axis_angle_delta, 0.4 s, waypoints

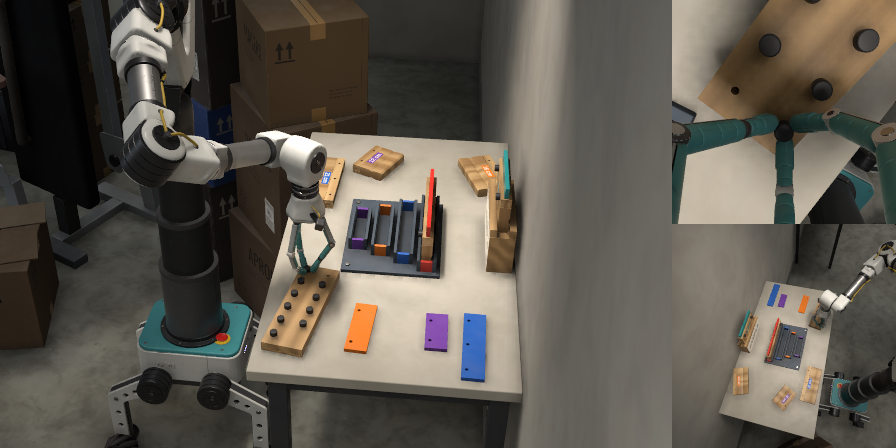R 381 -323 35, 0 0 -100, -100 -1 0, 11, tips 0 -12 200, 10 6 199, -10 7 200. Base. Camera 669 -2069 1381, -10 82 -57, 99 13 0

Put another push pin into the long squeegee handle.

position: 0.0 0.1 1.0; rotation: 0.24 -0.97 0.00 0.2; gripper: 0.0; thumb: 0.0 1.0 -0.4; index: -1.1 -0.7 -0.5; middle: 1.3 -0.9 -0.5
base: 0.0 0.0 0.0
